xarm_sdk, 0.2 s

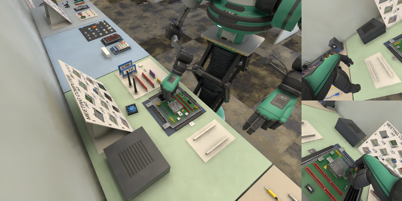R 439 -31 55, 7 1 -100, 99 8 7, 5, tips 13 33 123, 17 61 125, 6 45 70, -10 42 62, -21 41 56. L 413 328 212, 0 -1 -100, -100 1 0, 68, tips 15 -5 125, 23 -88 126, 6 -89 126, -10 -40 66, -21 -39 59. Base. Camera 846 295 703, -39 -47 -79, -72 69 -5
right.set_servo_cartesian([439.2, -30.6, 55.0, 175.7, -0.2, 94.7])
right.set_gripper_position(48)
right.move_thumb(13.3, 32.6, 123.5)
right.move_index(16.7, 60.9, 124.8)
right.move_middle(6.4, 45.0, 69.9)
right.move_ring(-9.8, 42.2, 61.5)
right.move_little(-21.1, 40.5, 55.9)
left.set_servo_cartesian([413.0, 328.3, 212.3, -179.8, -0.4, -90.7])
left.set_gripper_position(605)
left.move_thumb(15.5, -5.2, 124.6)
left.move_index(23.4, -88.2, 125.6)
left.move_middle(6.4, -88.8, 125.7)
left.move_ring(-9.8, -40.2, 66.1)
left.move_little(-20.9, -38.8, 59.4)
base.move(0.0, 0.0, 0.0)

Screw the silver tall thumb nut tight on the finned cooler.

right.set_servo_cartesian([439.1, -29.6, 55.4, 175.7, -0.3, 94.7])
right.set_gripper_position(53)
right.move_thumb(16.8, 30.1, 123.5)
right.move_index(14.8, 63.4, 124.8)
right.move_middle(6.4, 44.9, 69.4)
right.move_little(-21.1, 40.6, 55.6)
left.set_servo_cartesian([412.9, 328.6, 212.2, -179.7, -0.4, -90.7])
left.set_gripper_position(604)
left.move_thumb(15.4, -5.0, 124.6)
left.move_index(23.4, -88.4, 125.6)
left.move_middle(6.4, -89.0, 125.8)
left.move_ring(-9.9, -40.2, 66.2)
left.move_little(-21.0, -38.9, 58.9)
base.move(0.0, 0.1, 0.0)
